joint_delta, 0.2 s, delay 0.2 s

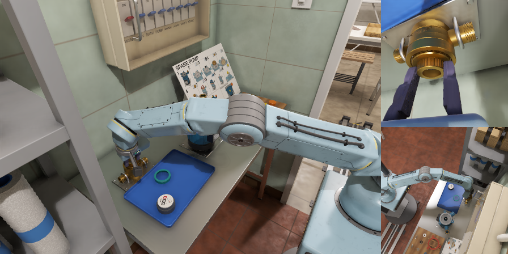R joints -35 67 -24 46 -3 64 13, 746 303 75, 30 -5 -95, 16 99 0, 34. Torso joints 500. Camera 225 606 625, 50 -64 -59, -80 -60 -3

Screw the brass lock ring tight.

R500572416349472667695466
